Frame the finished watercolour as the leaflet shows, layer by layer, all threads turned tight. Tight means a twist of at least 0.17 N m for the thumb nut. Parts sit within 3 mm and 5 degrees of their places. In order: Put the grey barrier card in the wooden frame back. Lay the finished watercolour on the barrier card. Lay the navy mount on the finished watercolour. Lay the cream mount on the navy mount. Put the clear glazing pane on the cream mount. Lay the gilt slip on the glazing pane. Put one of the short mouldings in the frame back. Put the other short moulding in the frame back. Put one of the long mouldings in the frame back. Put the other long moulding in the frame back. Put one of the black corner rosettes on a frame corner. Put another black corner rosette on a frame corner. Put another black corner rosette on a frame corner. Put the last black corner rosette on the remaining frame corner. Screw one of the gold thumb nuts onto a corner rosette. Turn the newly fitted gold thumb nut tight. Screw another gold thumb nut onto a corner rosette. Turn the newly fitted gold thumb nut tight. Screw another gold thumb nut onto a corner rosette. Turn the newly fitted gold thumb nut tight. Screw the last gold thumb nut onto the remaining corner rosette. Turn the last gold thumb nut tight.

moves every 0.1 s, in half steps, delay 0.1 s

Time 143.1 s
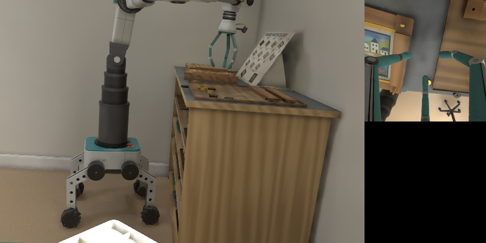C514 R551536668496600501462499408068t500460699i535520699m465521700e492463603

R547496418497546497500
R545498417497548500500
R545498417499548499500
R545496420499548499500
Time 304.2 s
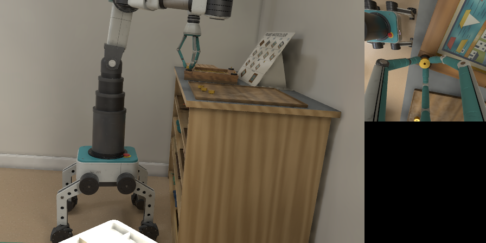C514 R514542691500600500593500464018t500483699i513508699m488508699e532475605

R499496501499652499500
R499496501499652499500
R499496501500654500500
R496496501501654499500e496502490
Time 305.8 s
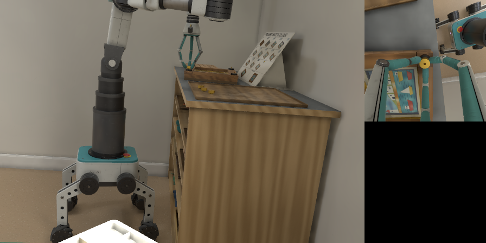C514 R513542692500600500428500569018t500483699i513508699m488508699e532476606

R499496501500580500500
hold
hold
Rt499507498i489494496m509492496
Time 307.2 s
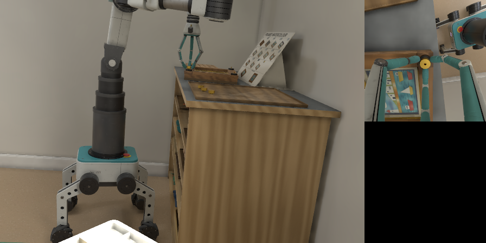C514 R513542691500600500414500552027t500479699i517510700m484510700e532477605

R499498501500346500500t500501500i502501500m497501500
R497498500500346500500t500499500
R499498501500346500500
R499498501500346500500e496494490
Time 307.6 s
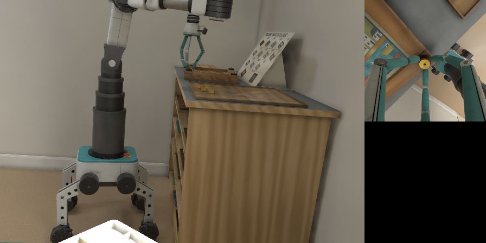C514 R513542691500600500406500465031t500479699i519512700m481511699e532476605

R500498500500346500500
R500498500500346500500
R499498501500346500500
R500498503500346500500
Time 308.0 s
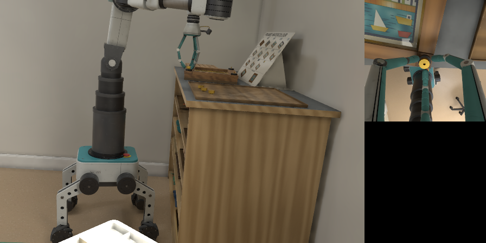C514 R513542691500600500468500405032t500478699i520512700m481511699e532475605

R500498503500346500500e499496493
R500498503500346500500
R497498503500346500500
R497498503501344501500
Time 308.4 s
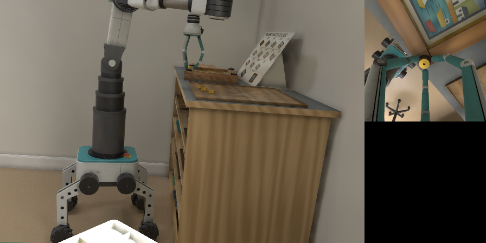C514 R514542691500600499554499416032t500478699i520512700m481511699e532475605

R497498503500344500500e496498493
R498498504500346500500
R498498504500346500500
R496498504500346500500
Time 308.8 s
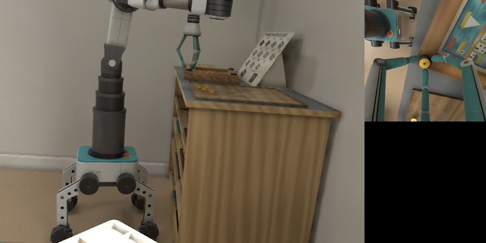C514 R514542691500600500599500490032t500478699i520512700m481511699e532474605

R497498503500346500500e497498494
R496498501500346500500
R496498501500346500500
R496498501500354500500
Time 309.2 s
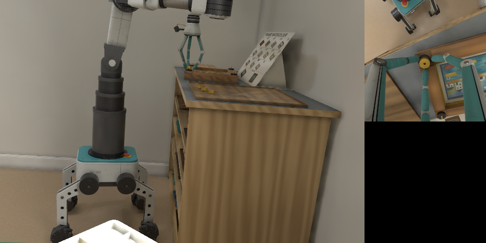C514 R514542692500600500562500579032t500478699i520512700m481511699e532474605

R497498503500394500500
hold
hold
R499498501499496499500
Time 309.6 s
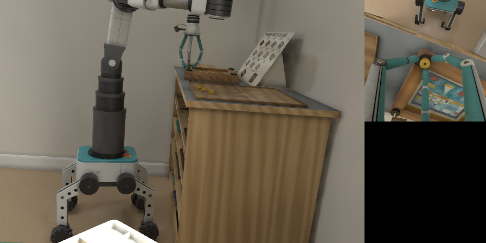C514 R513542692500600501511499599032t500478699i520512700m481511699e532474605

hold
hold
Rt500504500i495497499m504497500
hold
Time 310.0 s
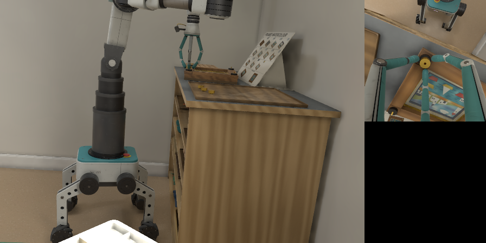C514 R514542692500600500509500600032t500478699i520512700m481511699e532474606

Rt500504500i495497500m504497500
Rt500504500i496497500m504498500
Rt500500501i496497500m504498500
Rt500499500i500499500m505498500
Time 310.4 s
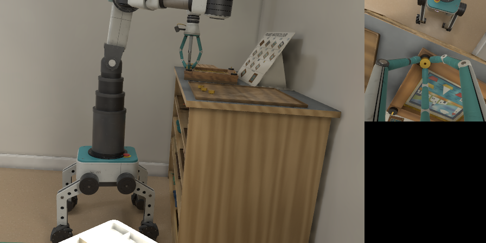C514 R513542692500600500509500600021t500482700i515509700m486508700e532474606

Rt500504498i495497498m504498498
Rt500510497i489494496m510495496
Ri487493495m511494495
hold
R497498503500526500500
R497498503500572500500e499496493
R499498501500614500500
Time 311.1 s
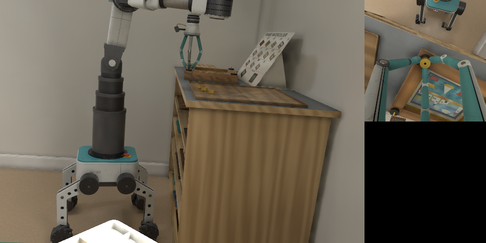C514 R514542692500600500516500599019t500483699i514508699m487507699e532474606

R499498501500638500500
R499498501500644500500
R499498501500646500500t500510497i486492495m513494495
R499498501500646500500t500511496i484491494m515493494e496500490
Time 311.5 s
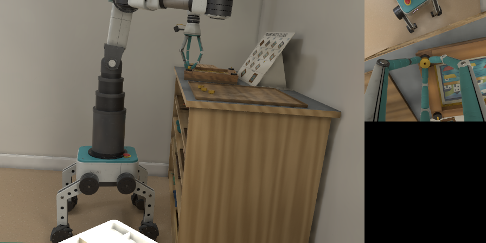C514 R514542691500600500580500560019t500483699i514508699m487507699e532474606

R499498501500648500500t500512496m516492494
R499498501500648500500
R499496501499648499500
R499496501500648497500i484491494m516493494
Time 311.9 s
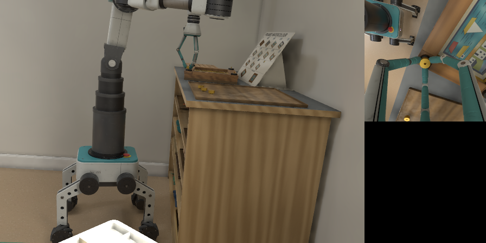C514 R513542691499600500598501479018t500483699i514508699m487507699e532474605

R499498501500648497500e496500493
R499498501501648499500
R499496501500648500500
R499498501500648500500
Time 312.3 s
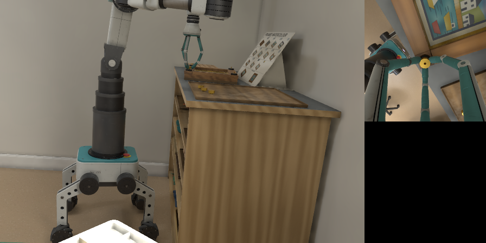C514 R513542691500600500548500413018t500483699i514508699m487507699e532475605

R499496501500648500500e496500493
R500496500499622499500
R500496500499576499500
Ri482493493m515492494
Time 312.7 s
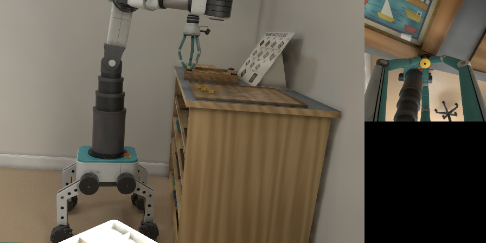C514 R513542691500600500472500404019t500483699i514507699m488508699e532475605

hold
hold
Rm514490494
Rt500509497i487495495m511493496
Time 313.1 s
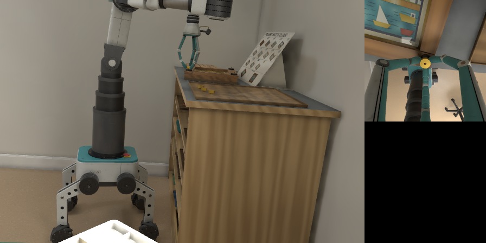C514 R513542691500600500465500407019t500483699i514507699m488508699e532475605

R501498499500498500500t500503499i495498499m504498499
R501498499500492500500t500499500i501500500m500501500
R501498499500482500500t500499500i501501500m499501500
R501498499500476500500t500498500i502501500m499501500
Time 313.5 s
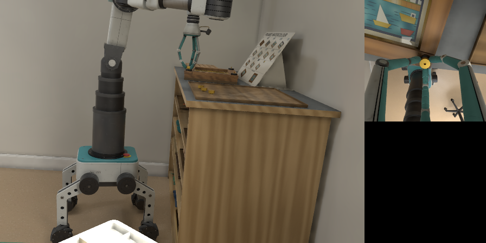C514 R513542691500600500466500406022t500481699i515508700m486509700e531475605

R500498500499480499500t500498500i503501500m499501500
Rt500497500i503502500m499502499
Rm499502499
R496498501500498500500t500499500
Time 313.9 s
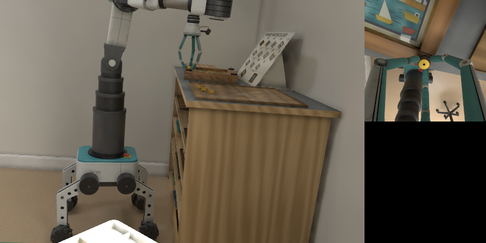C514 R514542691500600500476500403028t500478699i518510700m484510699e531475605

Rt500501500i501501500m498501500
Ri501501500m498500500
R499498501t500500501
Rt500504500i496498500m503497500
Rt500505500m503498501
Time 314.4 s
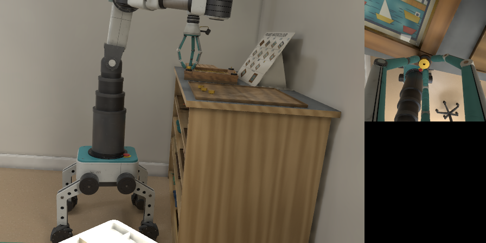C514 R513542691500600500477500403030t500479699i519511700m482511699e531475605

Rt500506500i496497500m503498501
Rt500500499i496498500m504498500
Rt500509497i490494496m510494496
Rt500518493i479488491m521487491
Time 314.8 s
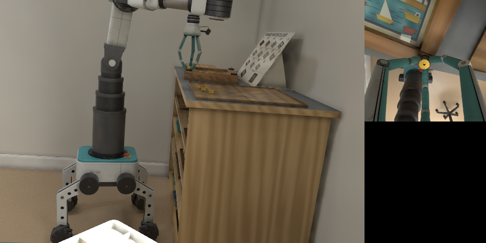C514 R513542691500600500477500403022t500481700i513508699m485509700e531475605

Rt500519494m521487491
Ri482490492m519487491
R496496501500508500500
R496496501500524500500
R496496501500538500500m517486492
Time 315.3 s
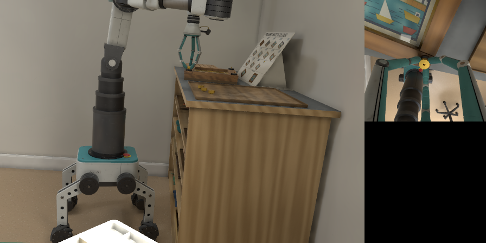C514 R514542691500600500476500403018t500482699i511507698m487509699e531475605

R497496503500546500500
R497496503500548500500t500518494i481490492m517483491
R497496503500548500500t500517494i481492492m516483492
R499498501500550500500i480494493
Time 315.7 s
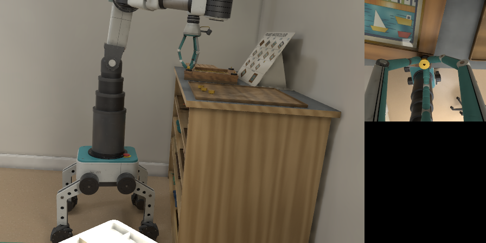C514 R513542691500600500454500411018t500483699i513504698m488510699e531476605

R497498503499550499500i479495492m515482492
R496496501499550499500t500518494i476494491m518479490e499494496
R497496503499548499500t500520493i473492489m521477488
R497496503500548500500t500522492i470491487m524475486
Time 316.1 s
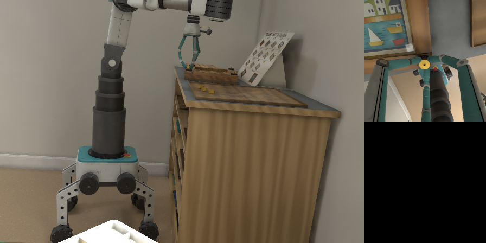C514 R513542691500600500431500428017t500484698i513504698m488511699e532476605

R497496503500548500500m523475486
R497496503500544500500i469492487m523474486
R497496503500534500500i469493487
R497496503500524500500
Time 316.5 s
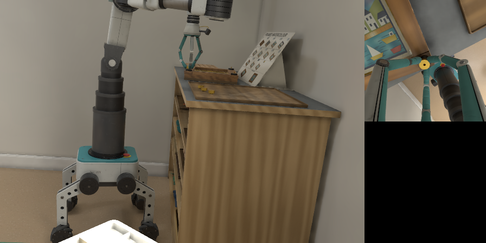C514 R513542691500600500414500449017t500484698i513503698m488511699e532476605

R497496503500518500500i469494487m522473486
R497496503500516500500
R497496503500516500500i468495487m522472486
R497496503500518500500
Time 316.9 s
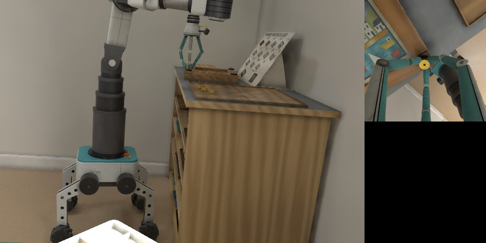C514 R513542691500600500408500461017t500484698i512504698m488510699e531476605

R497496503500518500500
R497496503500518500500i468495487m522471486
R497496503500516500500
R497496503499516499500i467496486m522471485
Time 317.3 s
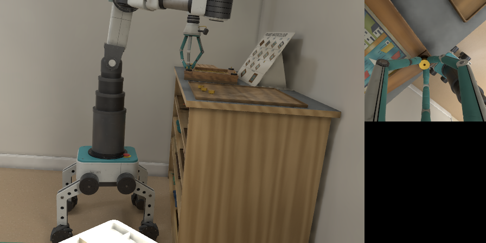C514 R513542691500600500405500470017t500484698i512504698m488510699e531476605

R498496504499516499500
R498496504499518499500
R498496504501518499500
R497496503501518499500i467497486
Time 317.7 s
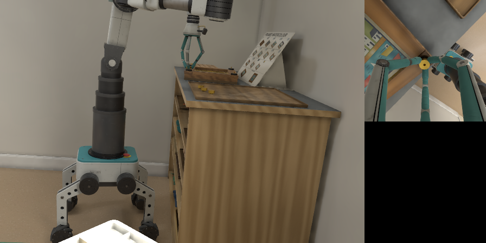C514 R513542691500600499402500479017t500484698i512505698m486508699e532476606

R497496503501516499500
R498496504500516500500
R498496504500518500500
R497498503500498500500
